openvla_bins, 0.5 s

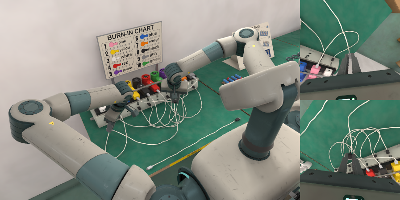R 141 3 1127, 14 48 86, -97 -9 21, 16. L -194 137 983, -32 65 68, -34 60 -73, 12. Base. Camera 1657, -5 -78 -62

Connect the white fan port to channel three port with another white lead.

36 129 123 124 72 83 0 109 116 137 131 163 154 0 128 128 128
